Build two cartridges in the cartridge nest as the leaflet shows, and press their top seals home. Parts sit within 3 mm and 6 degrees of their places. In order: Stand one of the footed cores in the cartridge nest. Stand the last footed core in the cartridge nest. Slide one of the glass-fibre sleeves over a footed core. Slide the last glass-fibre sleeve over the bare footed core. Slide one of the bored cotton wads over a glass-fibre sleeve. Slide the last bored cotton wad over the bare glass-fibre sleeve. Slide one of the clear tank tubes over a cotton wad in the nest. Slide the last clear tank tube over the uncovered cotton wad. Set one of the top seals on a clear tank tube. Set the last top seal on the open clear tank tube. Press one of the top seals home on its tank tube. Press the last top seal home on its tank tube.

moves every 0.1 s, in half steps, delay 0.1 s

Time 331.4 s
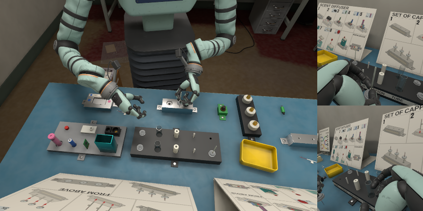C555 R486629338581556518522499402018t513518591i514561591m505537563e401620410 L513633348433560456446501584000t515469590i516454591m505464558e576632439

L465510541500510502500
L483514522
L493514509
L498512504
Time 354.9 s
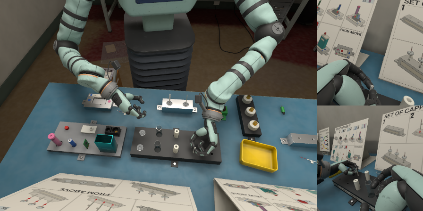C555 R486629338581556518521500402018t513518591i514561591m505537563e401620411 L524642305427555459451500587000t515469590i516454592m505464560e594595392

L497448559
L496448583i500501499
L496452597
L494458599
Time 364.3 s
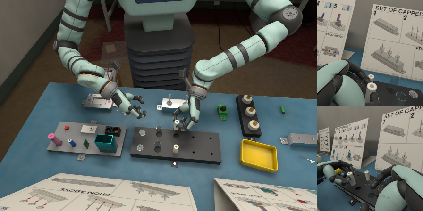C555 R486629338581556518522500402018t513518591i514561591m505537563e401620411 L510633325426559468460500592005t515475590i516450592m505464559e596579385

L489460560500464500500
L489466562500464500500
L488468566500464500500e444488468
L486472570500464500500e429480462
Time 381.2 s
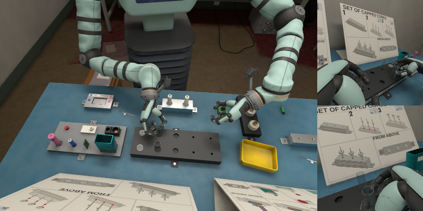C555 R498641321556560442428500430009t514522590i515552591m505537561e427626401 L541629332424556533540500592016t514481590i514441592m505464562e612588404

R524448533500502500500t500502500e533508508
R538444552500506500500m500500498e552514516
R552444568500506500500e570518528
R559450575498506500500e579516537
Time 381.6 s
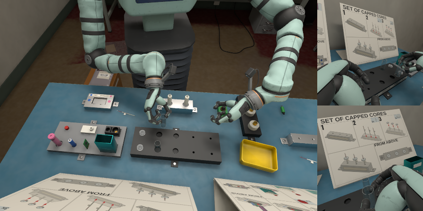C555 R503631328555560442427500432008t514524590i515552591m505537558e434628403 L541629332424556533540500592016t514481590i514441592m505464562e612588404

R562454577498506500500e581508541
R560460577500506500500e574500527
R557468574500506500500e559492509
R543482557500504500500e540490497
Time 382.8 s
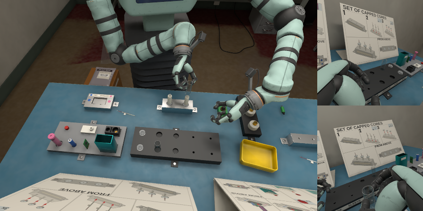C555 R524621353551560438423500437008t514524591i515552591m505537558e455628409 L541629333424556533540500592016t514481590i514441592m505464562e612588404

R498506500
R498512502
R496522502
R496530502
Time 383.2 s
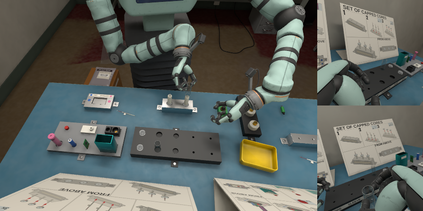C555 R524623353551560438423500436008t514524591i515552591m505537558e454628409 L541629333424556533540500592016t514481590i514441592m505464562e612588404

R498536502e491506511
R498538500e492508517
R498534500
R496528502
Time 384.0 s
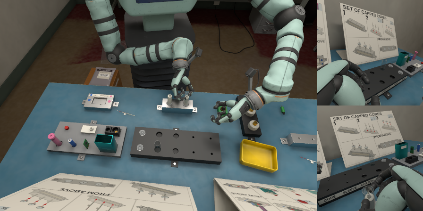C555 R524637353551560438423500436008t514524591i515552591m505537558e451631413 L541629332424556533540500592016t514481590i514441592m505464562e612588404

hold
R498498500i500499500
Rt500499500i500499500
Ri500501500
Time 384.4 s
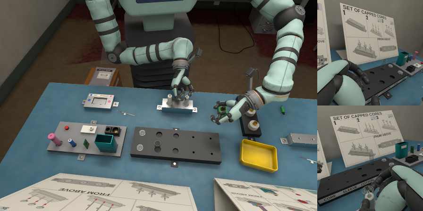C555 R524637353551560438423500436008t514524591i515552592m505537558e451631413 L541629333424556533540500592016t514481590i514441592m505464562e612588404

Rt500498500i500502500
Rt500497500i500503500
Rt500497500i500503499
Rt499495500i499507500m500500502
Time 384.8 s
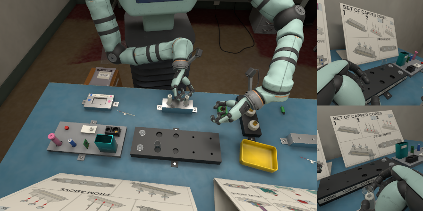C555 R524637353551560438423500436011t514522591i515554592m505537558e451631413 L541629333424556533540500592016t514481590i514441592m505464562e612588404

Rt499497500i499506500m500500503
Rm500500504
hold
hold
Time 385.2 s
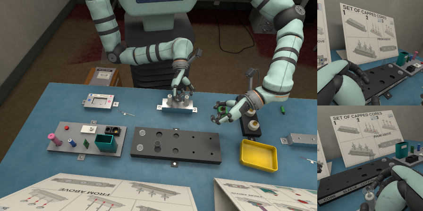C555 R524637353551560438423500436018t513517591i514560592m505536560e451631413 L541629333424556533540500592016t514481590i514441592m505464562e612588404

Rm500500501
R495490505
R493480507
R484470504
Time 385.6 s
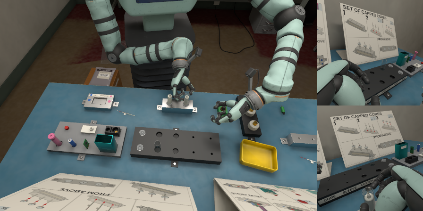C555 R524636353551560438423500436018t513517591i514561592m505536562e451631413 L541629333424556533540500592016t514481590i514441592m505464562e612588404

R469462496e492506515
R455464477498498498500
R440476453
R434488433498496498500
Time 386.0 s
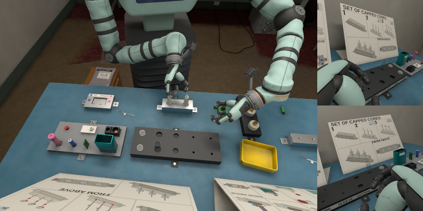C555 R516629350552559438424500436018t513517591i514561592m505536562e448632415 L541629333424556533540500592016t514481590i514441592m505464562e612588404

R433500425498496498500e428484450
R438508423498496496500e435484459
R442512422498496496500e452490484
R446516422496496498500e469496496
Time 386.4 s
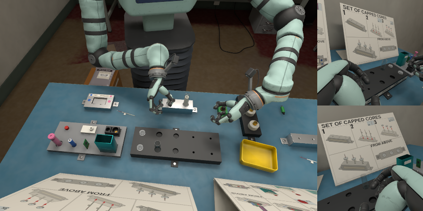C555 R502630333555557439426501433018t513517591i514561592m505536562e434629407 L541629332424556533540500592016t514481590i514441592m505464562e612588404

R452522419496496498500e474492487
R466528421498496498500
R485532427
R501530443498498500500
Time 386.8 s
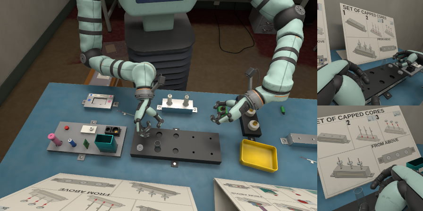C555 R494636315558556440428500431018t513517591i514561592m505536562e427627403 L541629333424556533540500592016t514481590i514441592m505464562e612588404

R512524468
R514516486
R511506493
R506502497
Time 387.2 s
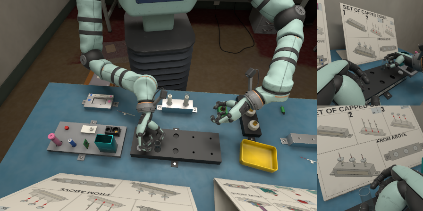C555 R496641308558555440428499430018t513517591i514561592m505536562e430625398 L541629332424556533540500592016t514481590i514441592m505464562e612588404

hold
hold
hold
R500496502t501505500i501495500
R502496502
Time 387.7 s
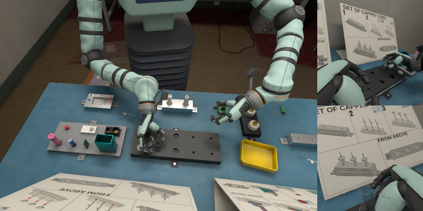C555 R496641307558555440428500430018t513518591i514561592m505536562e431624397 L541629332424556533540500592016t514481590i514441592m505464562e612588404

Ri501495500
Ri500495500
Rt500502500i500495500
hold
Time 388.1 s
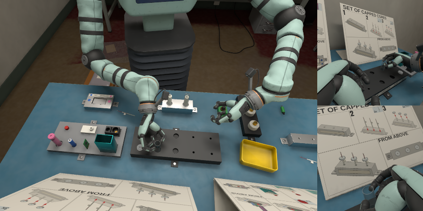C555 R497641307558555440428500430010t514522591i515554592m505536562e431624397 L541629333424556533540500592016t514481590i514441592m505464562e612588404

Rt500503500
Rt500500499i500498499
Rt500501499m500500498
Rt501502499i501496499m500500497
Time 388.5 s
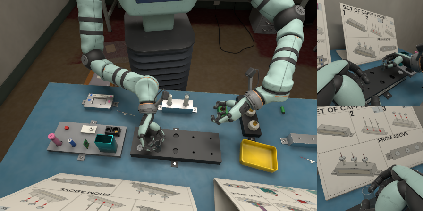C555 R497641307558555440428500430009t514523591i515552592m505536562e431624397 L541629333424556533540500592016t514481590i514441592m505464562e612588404

R498486502e497494492
R498472504m500500497e497494492
R502460520t500502499e500502504
R509452541e506510517
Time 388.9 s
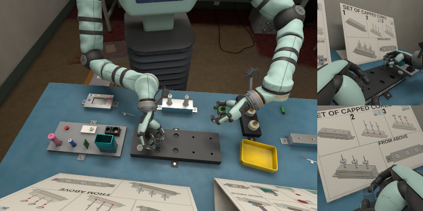C555 R497637308558555440428499430008t515524591i515551592m505537559e430624396 L541629332424556533540500592016t514481590i514441592m505464562e612588404

R514450565e512518531
R518452582e517524542
R519456592e522526550
R519460594e526522551
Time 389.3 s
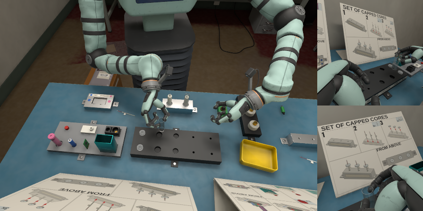C555 R501627323558555440428500430007t515524591i515552592m505536558e433628403 L541629333424556533540500592016t514481590i514441592m505464562e612588404

R521464594e529520553
R521468594e531518555
R521474590e529514553
R518480582e524510549
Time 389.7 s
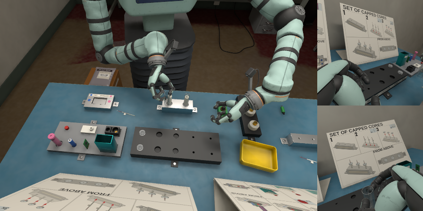C555 R506620344558555440428500430007t515524591i515552592m505536558e439632415 L541629333424556533540500592016t514481590i514441592m505464562e612588404

R513492559e512506535
R506504534
R502510516
R501510506
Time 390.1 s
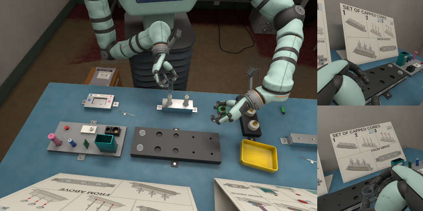C555 R508619355558555440428499430007t515524591i515552592m505536558e442634423 L541629333424556533540500592016t514481590i514441592m505464562e612588404

R498506502
hold
hold
R498500500
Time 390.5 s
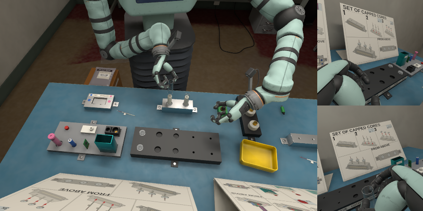C555 R508621355558555440428500430007t515524591i515552592m505536558e441634424 L541629333424556533540500592016t514481590i514441592m505464562e612588404

R498502500
R496506500
R496512500
R498522502
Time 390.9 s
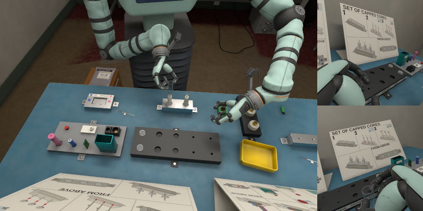C555 R508622355558555440428499430007t515524591i515552592m505536558e440634424 L541629333424556533540500592016t514481590i514441592m505464562e612588404

R498530502
R498536502e481500496
R498538502e481498494
R498534502e486498498
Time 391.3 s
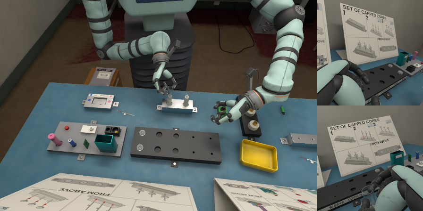C555 R508630355558555440428499430007t515524591i515552592m505536558e437634425 L541629333424556533540500592016t514481590i514441592m505464562e612588404

R498528500e490500499
R498520502e494500499
R498510502
R498502502500500500500
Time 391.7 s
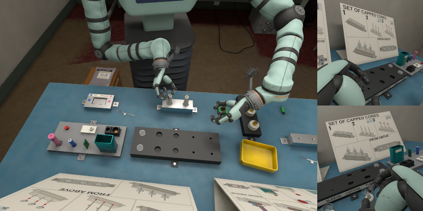C555 R508636355558555440428499430007t515524591i515552592m505536558e435634425 L541629333424556533540500592016t514481590i514441592m505464562e612588404

hold
hold
Rt499501500
Rt500501500i500499500
Rt500499500i500501500
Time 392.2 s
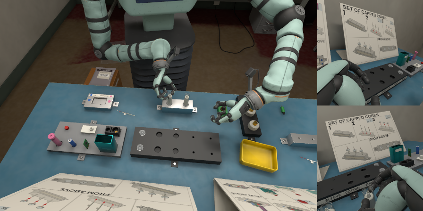C555 R508637355558555440428499430008t515524591i515552592m505536558e434634425 L541629333424556533540500592016t514481590i514441592m505464562e612588404

Rt500498500
Rt500497500i500502500
Rt500497500i500503500
Rt499495499i499507499m500500501
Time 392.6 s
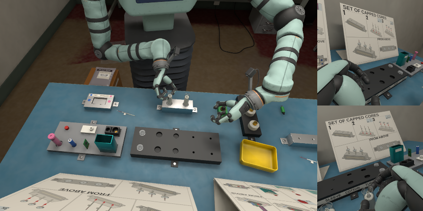C555 R508637355558555440428499430011t515522591i515554593m505536558e434634425 L541629333424556533540500592016t514481590i514441592m505464562e612588404

Rt499494500i499509499m500500503
Rt499496500i499507499
Rm500500503
hold
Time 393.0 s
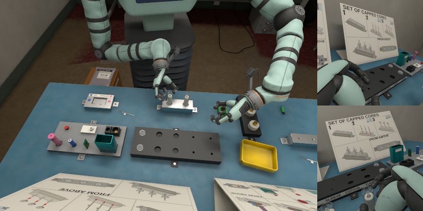C555 R508636355558555440428499430021t514516591i514562592m505536560e434634425 L541629333424556533540500592016t514481590i514441592m505464562e612588404

hold
R498496502m500500501
R495484505
R489472507500500502500
R475464497505498507500i500499500
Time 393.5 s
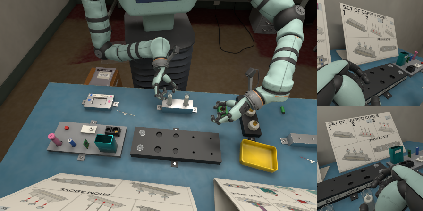C555 R508634355558556440428499430021t514516591i514563592m505536562e434634425 L541629333424556533540500592016t514481590i514441592m505464562e612588404

R461464478510496513500e496498484
R453480457517494520500t500501500e494494466
R450498439519492526500e495490456
R452510435521492528500e498488454
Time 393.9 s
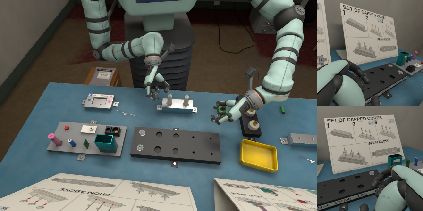C555 R499630349552568449431498427020t514516591i514562592m505536562e434634422 L541629333424556533540500592016t514481590i514441592m505464562e612588404

R456516439522492530500e500486450
R461520440522492530500e495482440
R463526440521492528500e495478440
R460532438519494528500e493478444
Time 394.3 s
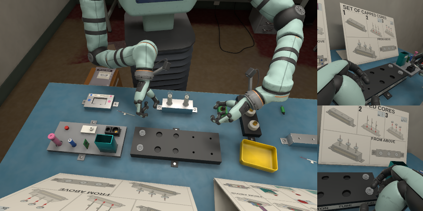C555 R490635335538586465437496422020t514517591i514562592m505536562e432631410 L541629333424556533540500592016t514481590i514441592m505464562e612588404

R463538442519494526500
R475538459514494518500
R485532478507496509500
R493522493502500504500
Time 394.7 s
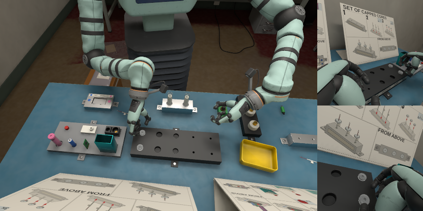C555 R483645324525594478442497419020t514517591i514562592m505536562e431626400 L541629332424556533540500592016t514481590i514441592m505464562e612588404

R498514500
hold
hold
R498498502
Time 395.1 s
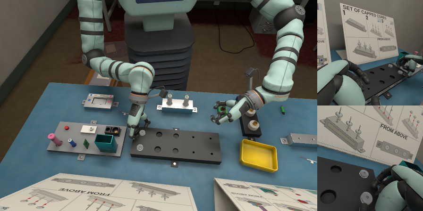C555 R482648324524595479441497419020t514517591i514562592m505536562e430626400 L541629333424556533540500592016t514481590i514441592m505464562e612588404

hold
Rt500502500i500497500
R498502502t500505500i500495500
R498506502i500495500
R498506502t501504500i501495500
Ri501495500
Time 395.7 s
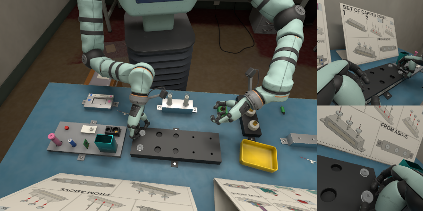C555 R482649324524595479441497419014t514520591i514558592m505536562e430626400 L541629333424556533540500592016t514481590i514441592m505464562e612588404

Ri500495500
Rt500502500i500495500
Rt500503500i499500500
Rt500504500i500501500
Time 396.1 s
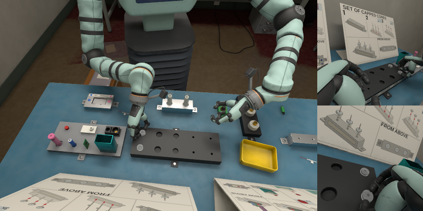C555 R482649324524595479441497419010t515522590i515553592m505536562e430626400 L541629333424556533540500592016t514481590i514441592m505464562e612588404

Rt499500500i500498499
Rt500501499i501495498m500500499
Rt500502499i501494498m500500497
hold
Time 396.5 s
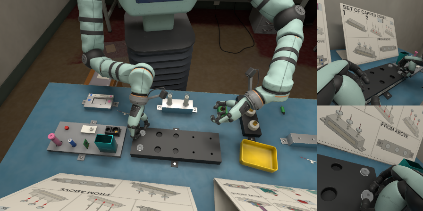C555 R482649324524595479441497419008t515523590i515552591m505536562e430626400 L541629333424556533540500592016t514481590i514441592m505464562e612588404

Rm500500497
Rm500500497
hold
hold
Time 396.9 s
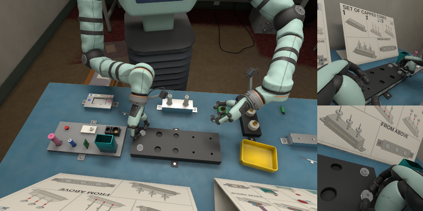C555 R482649324524595479441497419008t515524590i515552591m505536558e430626400 L541629333424556533540500592016t514481590i514441592m505464562e612588404

Rm500500498
hold
R498498502
R498494502
R500486500
R502480502m500501499e501496492
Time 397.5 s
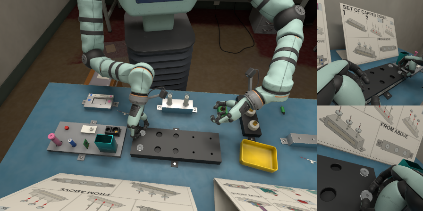C555 R482648324524595479441497419007t515524590i515552591m506536556e430626400 L541629332424556533540500592016t514481590i514441592m505464562e612588404

R512472513t499500499i500498499m500501500
R527466525m500500501
R549462540500498500500e536500498
R569456552t500502499i500497499e550500500
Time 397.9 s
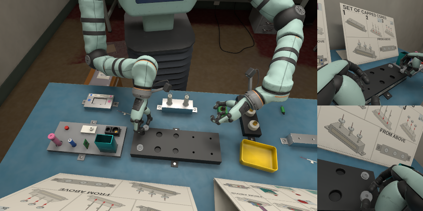C555 R487642327524595479441497419008t514524590i515551591m505537556e434626400 L541629332424556533540500592016t514481590i514441592m505464562e612588404

R576456559500498500500e572504514
R578460561e581506524
R580462563500498500500e577498519
R580462563e565490506
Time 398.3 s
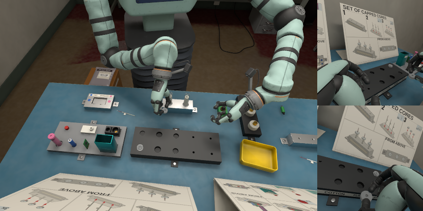C555 R504634340524595479443497418007t514524590i515552592m505537556e448627403 L541629333424556533540500592016t514481590i514441592m505464562e612588404

R576466559500498500500e558484497
R567474554e550484496
R549488540502498498500e532486496
R529500525e513492492
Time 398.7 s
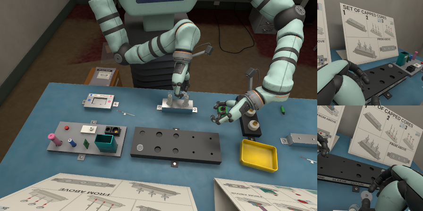C555 R521628352524595479444496417007t515524590i515552592m505537556e461624404 L541629333424556533540500592016t514481590i514441592m505464562e612588404

R512508513e499494488
R500510504e490498487
R496506500
hold
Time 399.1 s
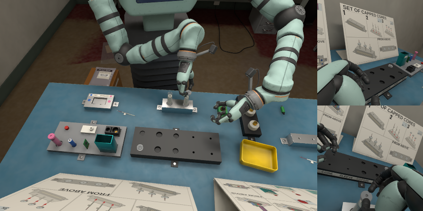C555 R524630354525595480444497417007t515524590i515552592m505537556e462623402 L541629333424556533540500592016t514481590i514441592m505464562e612588404

hold
R496498502495500495500
R494498503491500491500e471498479
R494502503
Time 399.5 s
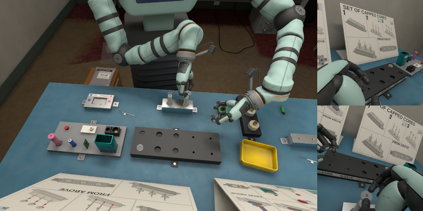C555 R523630354527594477444496417007t515524590i515552592m505537556e461623401 L541629333424556533540500592016t514481590i514441592m505464562e612588404

R496504502e486496484
R496504502500500498500e490494483
R498502502e492496487
R498500502
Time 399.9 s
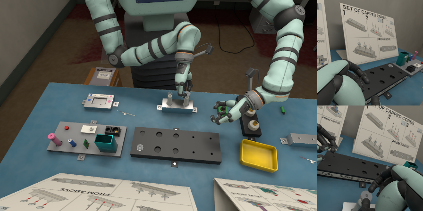C555 R523631354529592476444496417007t515524590i515552592m505537556e457623398 L541629332424556533540500592016t514481590i514441592m505464562e612588404

hold
hold
hold
hold
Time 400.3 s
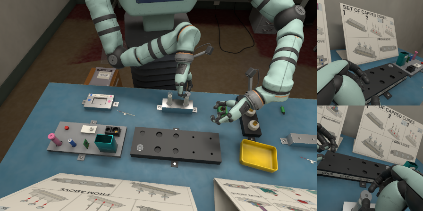C555 R523632354529592476444496417007t515524590i515552592m505537556e456623397 L541629333424556533540500592016t514481590i514441592m505464562e612588404

hold
Rt500501499i500498499
Rt500501500i500499500
Rt500499500i500501500
Rt500498500i500502500
Rt500497500i500503500
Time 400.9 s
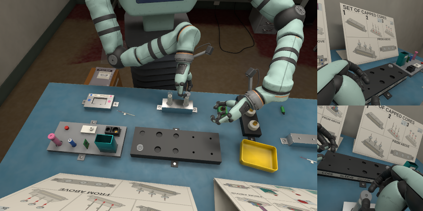C555 R523632354529593476444496417008t515524590i515552592m505537556e456623397 L541629333424556533540500592016t514481590i514441592m505464562e612588404

Rt499494500i499507499m500500502
Rt499493500i499509499m500500504
Rt499495500m500500505
hold
